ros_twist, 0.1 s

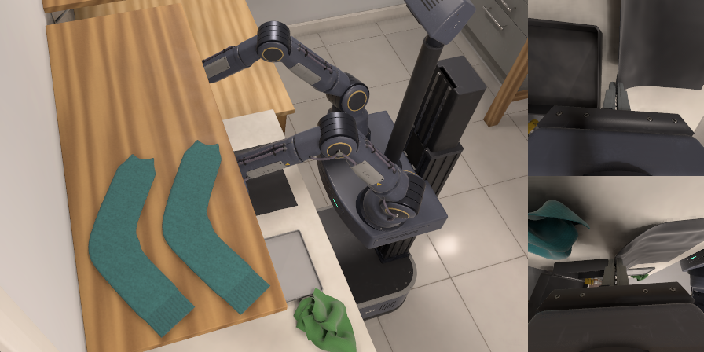R 528 -204 68, 1 71 -71, -100 1 0, 2. L 528 32 68, 0 -11 -99, -100 0 0, 2. Base. Camera 724 866 1466, -20 -54 -82, -95 30 3

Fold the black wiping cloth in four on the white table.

right_twist: {linear: {x: -0.032, y: 0.000, z: 0.011}, angular: {x: 0.00, y: 0.00, z: 0.00}}
right_gripper: {position: 0.000}
left_twist: {linear: {x: -0.032, y: 0.000, z: 0.021}, angular: {x: 0.00, y: 0.00, z: 0.00}}
left_gripper: {position: 0.000}
cmd_vel: {linear: {x: 0.000, y: 0.000}, angular: {z: 0.00}}
